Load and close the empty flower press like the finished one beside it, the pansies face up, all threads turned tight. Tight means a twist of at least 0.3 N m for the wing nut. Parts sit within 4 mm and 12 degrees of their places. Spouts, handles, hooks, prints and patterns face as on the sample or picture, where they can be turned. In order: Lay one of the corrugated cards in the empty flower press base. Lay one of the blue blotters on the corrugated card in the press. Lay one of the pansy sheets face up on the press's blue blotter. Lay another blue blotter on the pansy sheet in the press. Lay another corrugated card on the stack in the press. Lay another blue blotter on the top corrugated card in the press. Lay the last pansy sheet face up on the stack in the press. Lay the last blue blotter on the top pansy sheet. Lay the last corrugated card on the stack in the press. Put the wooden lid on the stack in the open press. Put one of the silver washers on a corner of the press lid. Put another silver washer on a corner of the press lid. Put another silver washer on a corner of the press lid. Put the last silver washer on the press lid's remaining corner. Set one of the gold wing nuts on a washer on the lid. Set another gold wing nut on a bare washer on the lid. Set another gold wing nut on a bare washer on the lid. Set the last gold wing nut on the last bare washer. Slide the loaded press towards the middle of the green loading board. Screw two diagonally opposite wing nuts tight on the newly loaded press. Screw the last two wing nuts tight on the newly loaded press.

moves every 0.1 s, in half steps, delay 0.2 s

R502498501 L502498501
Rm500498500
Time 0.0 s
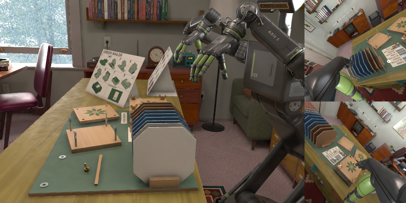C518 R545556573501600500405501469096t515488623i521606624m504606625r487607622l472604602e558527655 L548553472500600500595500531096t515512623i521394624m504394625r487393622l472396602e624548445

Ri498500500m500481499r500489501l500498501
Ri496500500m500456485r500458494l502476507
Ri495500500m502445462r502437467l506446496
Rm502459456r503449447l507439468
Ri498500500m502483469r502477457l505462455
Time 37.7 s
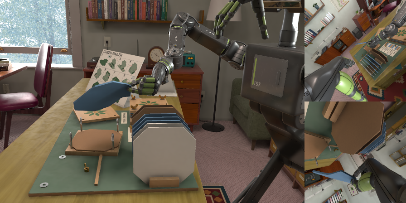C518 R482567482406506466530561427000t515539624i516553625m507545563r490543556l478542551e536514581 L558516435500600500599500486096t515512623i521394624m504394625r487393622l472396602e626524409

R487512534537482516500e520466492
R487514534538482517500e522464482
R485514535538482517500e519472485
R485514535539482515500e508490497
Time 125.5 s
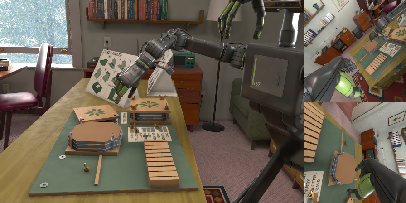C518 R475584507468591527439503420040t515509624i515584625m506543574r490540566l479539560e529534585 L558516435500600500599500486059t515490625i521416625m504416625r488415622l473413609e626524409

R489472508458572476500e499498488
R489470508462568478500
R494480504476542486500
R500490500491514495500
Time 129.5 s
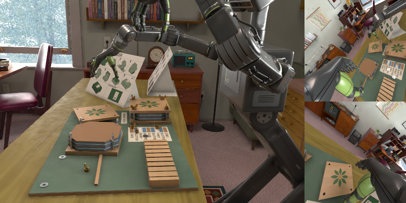C518 R445577570500600500400500510096t515488623i521606624m504606625r487607622l472604602e525533622 L500515473500600500588500452059t515490625i521416625m504416625r488415622l473413609e555524425

hold
hold
hold
hold
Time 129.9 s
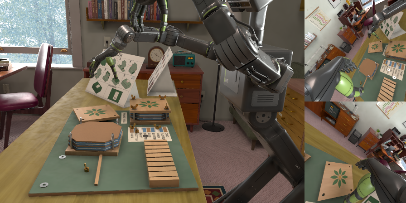C518 R445577571500600500400500510096t515488623i521606624m504606625r487607622l472604602e525533622 L499516474500600500588500452059t515490625i521416625m504416625r488415622l473413609e554524425

hold
hold
R489534521492522498500t500514502i500486502m500491500r500490500l500493504 L484528528507486495500
R477566540486546497500t500517502i500484502m500488500r500488500l500491505 L467558553513470491500
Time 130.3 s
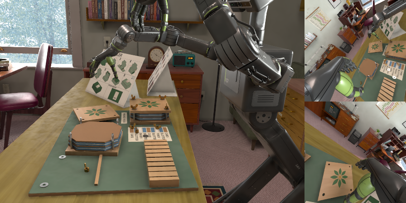C518 R445577571500600500400500510096t515488623i521606624m504606625r487607622l472604602e525533622 L500516474500600500588500452059t515490625i521416625m504416625r488415622l473413609e554524425

R472574546480562495500t500515501i500486501m500489500r500489500l500491504 L458574566514464489500
R475562541480566495500t500510500i500491500m500488500r500489500l500490504 L458572566514464489500
R483552534480568495500t500502500i500498500m500489500r500489500l500492502e488522476 L461570563514464489500
R487544529479568496500t500503500i500498500m500495500r500496500 L465568561517462488500
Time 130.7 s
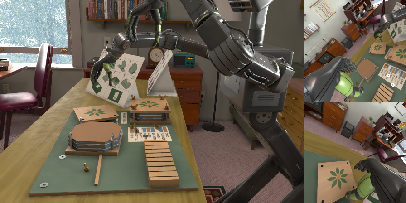C518 R441588577501600491407505538074t515504625i521591626m504595625r487596622l472595607e523539621 L494526483505600508595498468060t515490625i521416625m504416625r488415622l473413609e550528427

R487544529481562497500i500498500m500497500r500497500l500497500 L465570561520458488500
R485552530484552496500r500498500 L463570560521452486500
R482552531488540496500t500498500i500502500m500499500 L461568559524444483500
R485546530490530497500t501508500i500498500m500497500 L463566555527436482500e469524538
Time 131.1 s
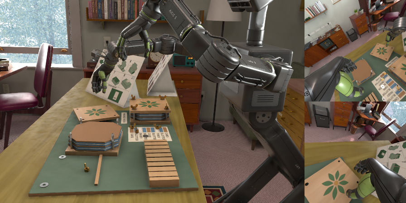C518 R436599583497597476436517575064t515508625i521587626m504586626r487587622l472587609e520544616 L485542497510597522600491496060t515490625i521416625m504416625r488415622l473413609e544534433

R494526517496516500500t500501500m500499500 L468562549528432481500e476520535
R500506504t501511499i500495499m500497499 L474558547528432481500
Rt500497500i500500499m500501500 L475558545529432479500
R503496499500500500500 L475556545531432480500
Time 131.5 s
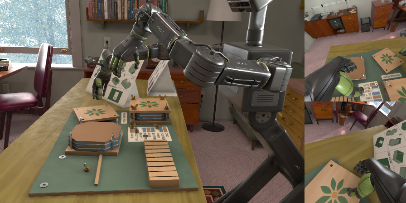C518 R433609589493595470456524586057t515512625i521584626m504584626r487585622l472587609e519551612 L475558511506588547587472541060t515490625i521416625m504416625r488415622l473413609e536540442

R503498499t499494500 L472558546528432481500
L472560551528432481500
L470564554528436481500
L468568558525440481500
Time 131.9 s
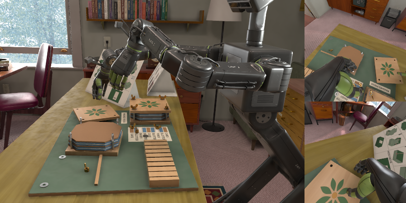C518 R433609589493595470456524586060t515510625i521585625m504584626r487585622l472587609e519551612 L469570522490576564552449569060t515490625i521416625m504416625r488415622l473413609e531548453

L466570561521450486500
L466570563517458488500e488528572
L464570562516464490500
L465570561513468491500
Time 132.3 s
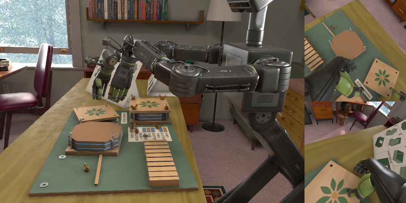C518 R433609589493595470456524586061t515509625i521585625m504584626r487585622l472587609e519550612 L461583534473567569518434572060t515490625i521416625m504416625r488415622l473413609e527554464

L466572563513470491500e498510593
L467566560513470493500e504496594
L478534534508480497500e507496562
L495508509e503500524
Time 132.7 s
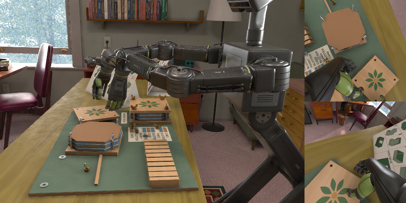C518 R433609589493595470456524586061t515509625i521585625m504584626r487585622l472587609e519550612 L453600548462563568495425566060t515490625i521416625m504416625r488415622l473413609e526559481

Le499496506
hold
hold
hold
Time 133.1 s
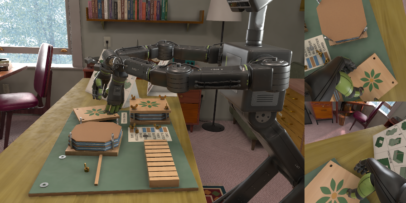C518 R433609589493595470456524586061t515509625i521585625m504584626r487585622l472587609e519551612 L449605553456561566488423563060t515490625i521416625m504416625r488415622l473413609e526558489

hold
L504496497
hold
L505496496
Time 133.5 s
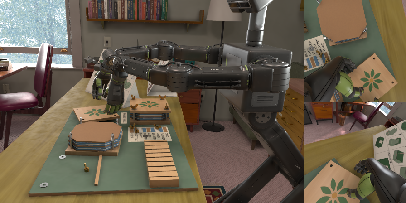C518 R433609589493595470456524586061t515509625i521585625m504584626r487585622l472587609e519551612 L449605553456561566488423563060t515490625i521416625m504416625r488415622l473413609e526558489

hold
hold
hold
R505518498 L506520505
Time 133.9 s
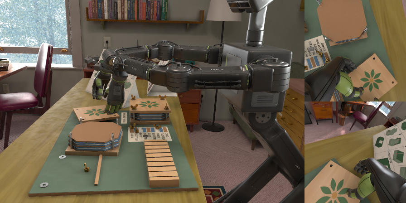C518 R433609589493595470456524586061t515509625i521585625m504584626r487585622l472587609e519551612 L450604553456561566488423563060t515490625i521416625m504416625r488415622l473413609e526558488

R507538499499502502500 L508542511
R504544500e496518494 L507548508499500502500
R503534499 L504538502
R506520492 L503522504
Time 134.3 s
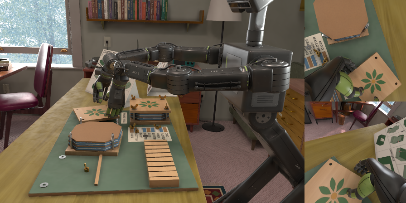C518 R433615589492595470456524587061t515509625i521585625m504584626r487585622l472587609e519553613 L450610554457561566489423563060t515490625i521416625m504416625r488415622l473413609e527560490

R509506487 L499508506
R509496487 L499498511
R510496485 L500496509500502500500
R521496481500504500500i500498501 L507496499500506500500
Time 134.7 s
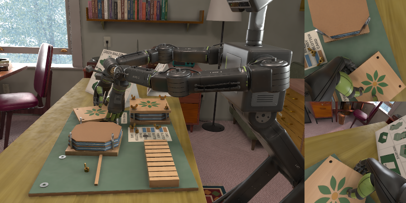C518 R434619588492595470456524587062t515509625i521585625m504586626r487585622l472587609e519554612 L449615556456561566489424564060t515490625i521416625m504415625r488415622l473413609e527563492

R530498477498510499500i500496501m500496500 L514498489502512501500
R536498473498512499500m500494499 L520498483504514502500m500503500
R537498472498512499500i500494500m500493499r500496499 L521498481504514500500m500504500
R539498473498514499500i500493500m500492499r500495499 L521498481503514499500i500502500
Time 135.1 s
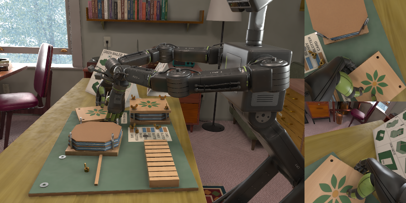C518 R437619586490595471461523589065t515509625i521588626m504589626r487588622l472587609e519554614 L451615554460562567492424565062t515491625i521415625m504413625r488415622l473413609e527563491

R537498472498514499500i500493500 L520496483502516501500m499505500
R537498472498512499500i500493500m501492499r500496500 L521496486502516501500m499506500
R535498475498510499500i500493500m501492499r500496500 L520496483504514500500i500503500
R521496490498506499500i500493500m500491499 L518496482504510500500m500507500
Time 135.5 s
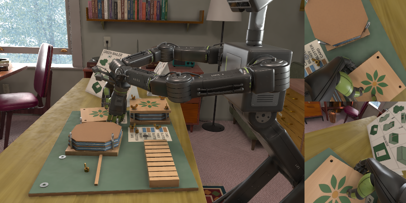C518 R445619582486595473471523593063t515509625i521586625m504587625r487586621l472587609e520553617 L455615548467562571499425566062t515491624i521414625m504413625r488415622l473413609e527565479

R506494505i500493500m500492499 L514492482
R501478512 L507476486m500506500
R500458509i500501500r500502500e500476500 L505458489i499500500
R502436505i500504500m500503501 L504436493i500499500m500497500
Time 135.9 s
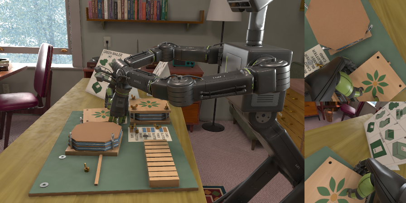C518 R447617583486595472474524594055t515509625i521579625m504579624r487582621l472587609e521552618 L457613545471561573502424564058t515491624i521417625m504419625r488415622l473413609e527565473

R502426501i500505500m500505501 L503428495m500496500
R503452499m500505501 L505452496
R503480499 Li500499500
Lm500499500
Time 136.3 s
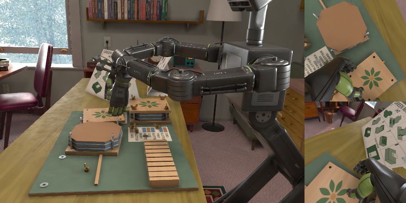C518 R447605583486595472474524594059t515509625i521584625m504583625r487584621l472587609e521546619 L458601544471561574502423564059t515491625i521416625m504417625r488415622l473413609e526559471

L500498500
hold
hold
hold
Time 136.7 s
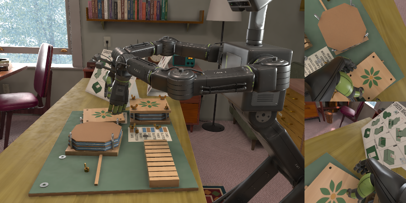C518 R447605584486595472474524594060t515509625i521584625m504584626r487584621l472587609e522546619 L457601544471561574502423564060t515491625i521416625m504416625r488415622l473413609e526559472

hold
R502498496 L502498496
L501498494
hold
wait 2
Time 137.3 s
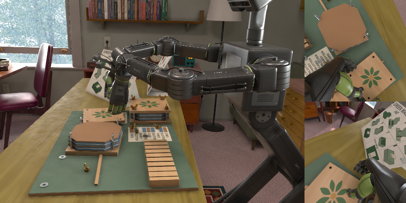C518 R447605583486595472474524594060t515509625i521584625m504584626r487584621l472587609e521546619 L457601544471561574502423564060t515491625i521416625m504416625r488415622l473413609e526559471

R486500502476496494500 L471514496493498501500
R470504507451490491500 L442526495488498501500e494478578
R460506513442488491500 L456518498491498500500
R462506512446488491500 L483502498
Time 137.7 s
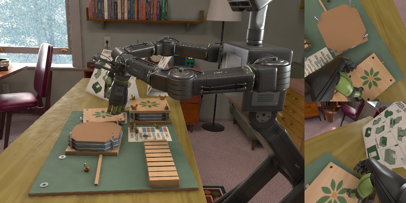C518 R446605583488593466473530591060t515509625i521584625m504584626r487584621l472587609e522547620 L455602543470562572502425566060t515491625i521416625m504416625r488415622l473413609e526559474

R480500503466492496500
hold
hold
hold
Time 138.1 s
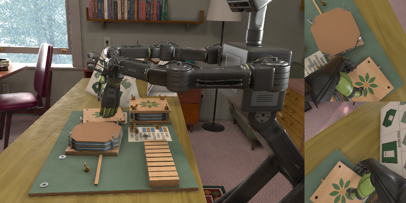C518 R439606584498575434470562572060t515509625i521584625m504584626r487584621l472587609e522553621 L448605543470565569501427569060t515491625i521416625m504416625r488415622l473413609e526556482

hold
hold
hold
R504498497 L505498498
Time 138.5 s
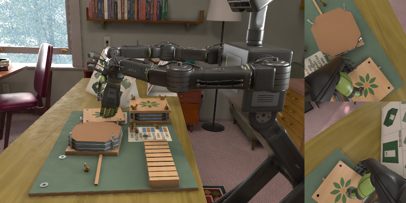C518 R439606584497575434469562572060t515509625i521584625m504584626r487584621l472587609e522553621 L448605543470565569501427569060t515491625i521416625m504416625r488415622l473413609e526556482

R504498497
hold
L503498499
hold
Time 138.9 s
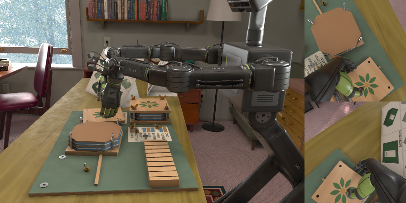C518 R439606584497575434470562572060t515509625i521584625m504584626r487584621l472587609e522554621 L449605543470565569501427569060t515491625i521416625m504416625r488415622l473413609e526556482

R502508496 L503510499
R503530495 L504530497
R503542495 L502542496501500503500
R504540497e494514490 L502540496
